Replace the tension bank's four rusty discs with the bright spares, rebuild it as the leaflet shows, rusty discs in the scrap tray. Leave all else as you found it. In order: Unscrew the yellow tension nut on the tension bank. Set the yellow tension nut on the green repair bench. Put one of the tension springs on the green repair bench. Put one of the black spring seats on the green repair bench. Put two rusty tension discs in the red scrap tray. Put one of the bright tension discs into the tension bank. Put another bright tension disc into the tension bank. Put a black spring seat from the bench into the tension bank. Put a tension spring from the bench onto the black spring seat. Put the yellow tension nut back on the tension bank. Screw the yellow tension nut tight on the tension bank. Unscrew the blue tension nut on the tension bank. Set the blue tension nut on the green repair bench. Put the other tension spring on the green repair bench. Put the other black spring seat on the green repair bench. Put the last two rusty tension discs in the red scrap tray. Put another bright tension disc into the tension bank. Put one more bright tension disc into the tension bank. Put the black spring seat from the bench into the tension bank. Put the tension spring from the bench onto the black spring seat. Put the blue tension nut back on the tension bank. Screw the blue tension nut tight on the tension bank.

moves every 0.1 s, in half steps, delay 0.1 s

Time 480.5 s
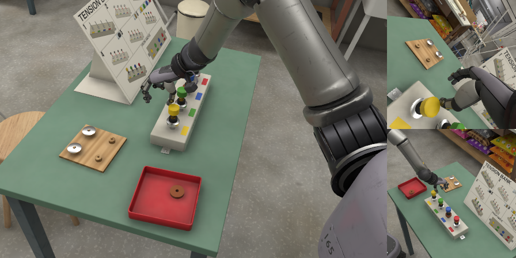C545 R493652428500600500403500526044t509513604i520570605m505570605r492534555e533549382

R521498457t505490500
R495498454t506494500
R472498462t505498500
R458500482t503501500
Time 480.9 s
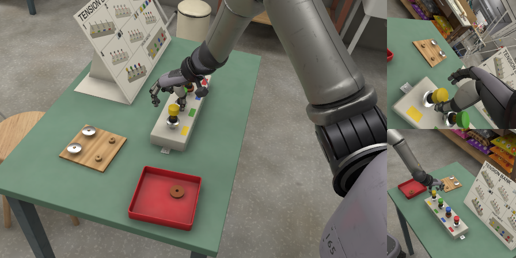C545 R496652422500600500403500526056t513501605i520570605m505570605r492534555e534547380

R454496492t502504500
R460484494t500506500
R478474494500494500500t498508500
R513470500500478500500t496508500
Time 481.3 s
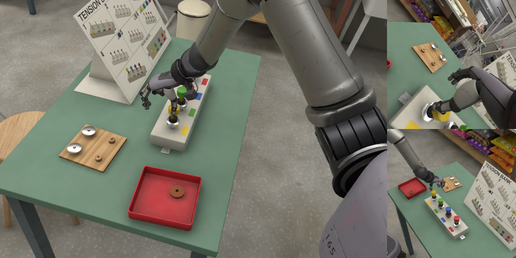C545 R489651420500600500403500526054t516503604i520570605m505570605r492534555e532547378

R547474507500464500500t497504500
R572486509500454500500t498501500
R576506507500450500500
R553526503500446500500
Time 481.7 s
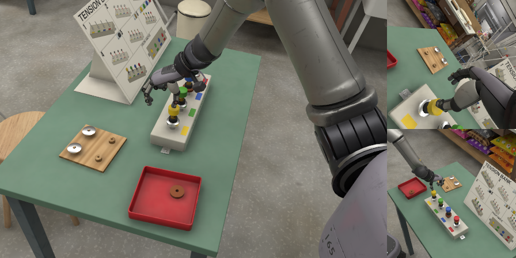C545 R496648421500600500400500508049t513508604i520570605m505570605r492534555e536546381

R530538499500436500500
R511530499500410500500e491552550
R503518497500382500500e484560547
R501506498500364500500e477566541
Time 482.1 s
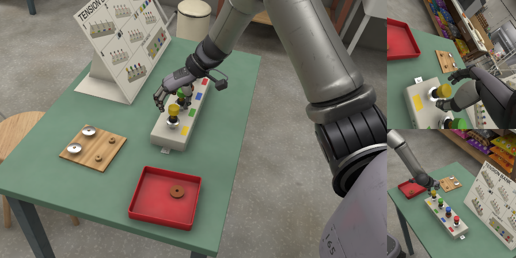C545 R500653422499600500405500470049t513508604i520570605m505570605r492534555e535553388

R506502500501372498500
R506500500500412497500
R506498500500452497500
hold
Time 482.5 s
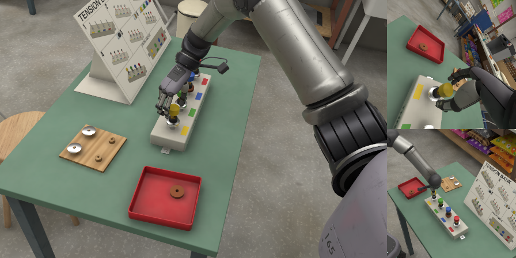C545 R500653422500600500440500420049t513508604i520570605m505570605r492534555e532560392

hold
hold
hold
Rt500507500i500493500m500494500
Rt500512500i500487500m500488500
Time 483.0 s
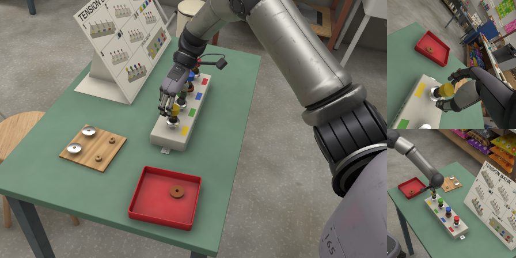C545 R501653422500600500444500417049t513508604i520570605m505570605r492534555e532561392

Rt500512500
Rt500511500i500489500m500489500
Rt500505500i500495500m500496500
Rt499500500i500501500m500501500
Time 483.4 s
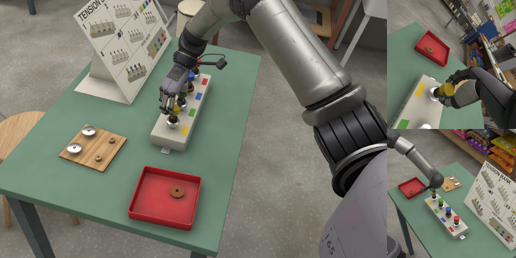C545 R501653422500600500444500417025t513520605i520558606m505558605r492534555e532561392

Rt500504499i499497499m500498499
Rt501511497i499494498m500494498r500500498
Rt502516495i498490497m500491497
Rr500500497
R501498498500506500500t501515496i499490498m500491497
R501498498500524500500i499490498r500500498
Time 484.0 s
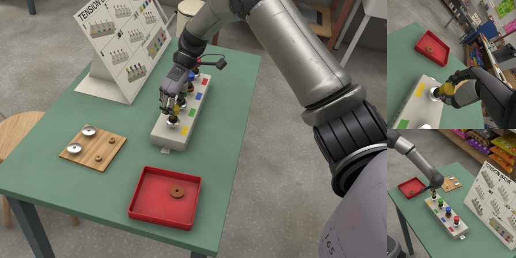C545 R501653422500600500444500417023t513522604i520557605m505558605r492534553e532561392

R501498498500542500500r500500498
R501498498500554500500r500500498e517474493
R501498498502558501500
R501498498502560501500t503511497i498493498m499494498r500500498
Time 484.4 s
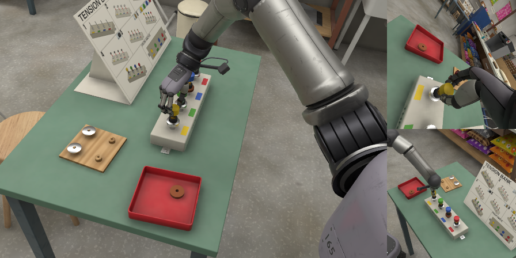C545 R501653422500600500425500434022t512522604i521556605m506557605r492534550e533557391

R501498498500560500500r500500498
R501498498500562500500
R501498498500562500500r500501498
R501498498500562500500e515472486
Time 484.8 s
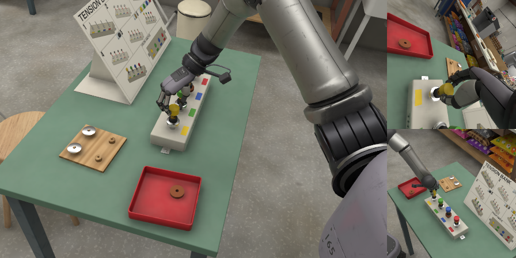C545 R501653422500600500410500457022t512522604i520556605m505557605r492534549e535554389

R501498498500562500500
R501498498500560500500
R501498498500560500500m500495499r500501500
R501498498501560498500
